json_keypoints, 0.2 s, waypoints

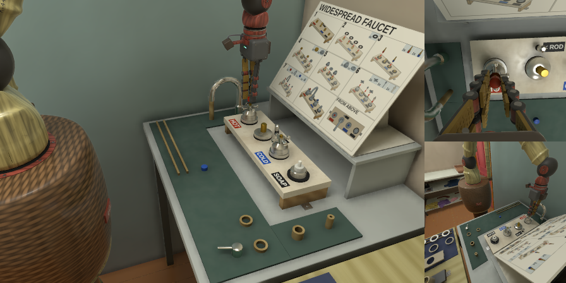R 608 338 149, 0 0 -100, 24 -97 0, 17. Camera 398 -597 599, 8 83 -55, 100 -10 -1
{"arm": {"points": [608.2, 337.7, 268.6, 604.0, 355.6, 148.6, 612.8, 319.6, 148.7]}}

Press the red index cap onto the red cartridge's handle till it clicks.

{"arm": {"points": [608.8, 337.6, 256.8, 605.4, 351.8, 136.8, 612.4, 323.3, 136.9]}}
